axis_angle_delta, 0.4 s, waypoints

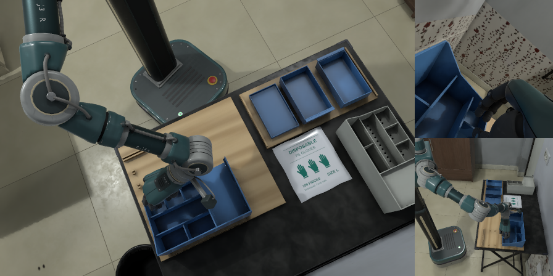R 488 -412 74, -5 -16 -99, -35 -92 17, 15, tips 15 32 124, 24 62 125, 7 62 125, -10 40 65, -22 39 59. Base. Camera 722 -353 1004, -27 15 -95, 73 67 -10

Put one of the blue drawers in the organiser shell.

position: -1.4 2.8 4.1; rotation: -0.13 -0.09 0.99 25.2; gripper: 2.8; thumb: 0.0 -0.7 0.0; index: 0.0 0.7 0.0; middle: 0.0 0.6 0.0; ring: 0.0 0.0 0.1; little: 0.0 0.0 0.1
base: 0.0 0.0 0.0
